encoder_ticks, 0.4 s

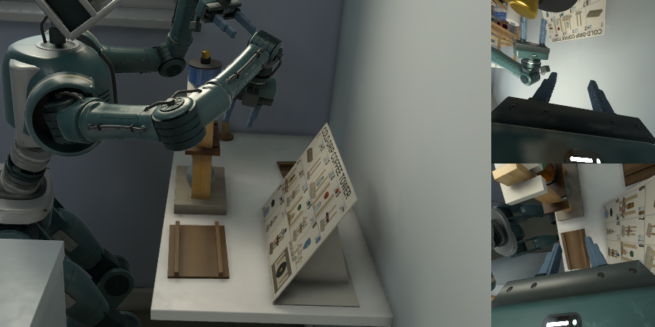R joints 109 50 -87 94 124 -96 -30, 435 -181 314, -14 36 -92, 97 -11 -19, 45. L joints 78 22 -28 108 74 -84 -167, 478 21 472, 49 -78 -40, 85 53 0, 60. Torso joints 330. Base. Camera 77 -1622 890, 23 88 -42, 97 -23 6
3285,2612,1064,3119,3463,958,1703,45,2936,2301,1726,3274,2893,1092,151,60,330,0,0,2048

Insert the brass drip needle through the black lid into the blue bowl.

done
